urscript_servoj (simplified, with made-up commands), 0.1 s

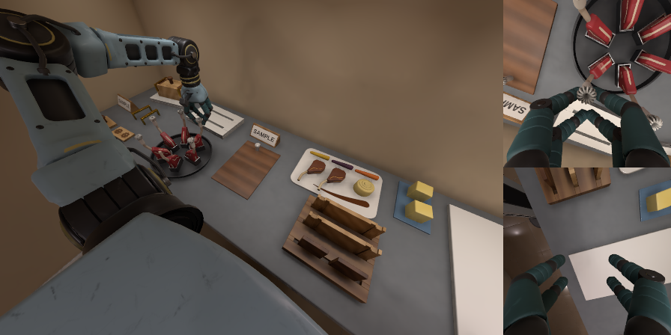R joints 119 75 -100 120 106 -102 55, 384 -294 219, 0 0 -100, 99 -14 0, 59, tips 19 -38 131, 19 38 131, -19 37 131, -19 -37 131. L joints -3 115 -15 88 -63 74 113, 394 557 140, 0 0 -100, -52 85 0, 8, tips 19 12 131, 19 -13 131, -19 -6 130, -19 6 130. Torso joints 716. Base. Head 41 52. Camera 109 50 530, 47 41 -79, 66 -75 0
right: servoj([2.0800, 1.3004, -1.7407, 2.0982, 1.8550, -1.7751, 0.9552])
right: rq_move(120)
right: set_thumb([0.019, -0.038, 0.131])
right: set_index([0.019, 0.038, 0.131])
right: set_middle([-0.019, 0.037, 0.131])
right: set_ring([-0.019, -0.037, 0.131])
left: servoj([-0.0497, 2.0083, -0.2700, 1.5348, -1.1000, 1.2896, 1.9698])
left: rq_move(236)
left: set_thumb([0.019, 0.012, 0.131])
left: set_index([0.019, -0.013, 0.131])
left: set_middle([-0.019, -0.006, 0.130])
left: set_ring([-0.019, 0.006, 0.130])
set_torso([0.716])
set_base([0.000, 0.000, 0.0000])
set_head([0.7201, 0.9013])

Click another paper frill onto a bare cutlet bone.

right: rq_move(119)
right: set_middle([-0.019, 0.038, 0.131])
right: set_ring([-0.019, -0.038, 0.131])
left: servoj([-0.0638, 1.9959, -0.2735, 1.5365, -1.1104, 1.2702, 1.9722])
left: rq_move(255)
left: set_thumb([0.019, 0.003, 0.128])
left: set_index([0.019, 0.002, 0.125])
left: set_middle([-0.019, 0.007, 0.124])
left: set_ring([-0.019, -0.006, 0.124])
set_base([0.000, 0.000, 0.0001])
set_head([0.7191, 0.9013])
